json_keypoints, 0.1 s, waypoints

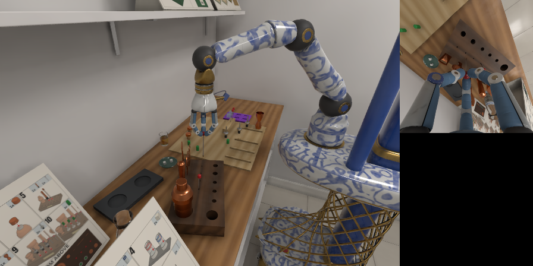R 417 414 243, 1 1 -100, -58 81 0, 7, tips 0 -12 146, 10 5 146, -11 6 146. Base. Camera 44 969 616, 50 -71 -49, -82 -57 -1
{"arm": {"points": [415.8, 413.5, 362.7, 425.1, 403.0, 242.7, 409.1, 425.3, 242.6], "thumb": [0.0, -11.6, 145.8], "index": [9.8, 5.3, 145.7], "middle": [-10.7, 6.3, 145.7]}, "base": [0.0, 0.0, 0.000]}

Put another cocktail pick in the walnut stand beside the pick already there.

{"arm": {"points": [407.2, 451.0, 335.3, 414.7, 444.8, 215.3, 401.2, 459.6, 215.3], "thumb": [0.0, -4.2, 142.0], "index": [-0.1, -0.5, 140.0], "middle": [-0.9, 0.8, 139.8]}, "base": [0.0, 0.4, 0.000]}
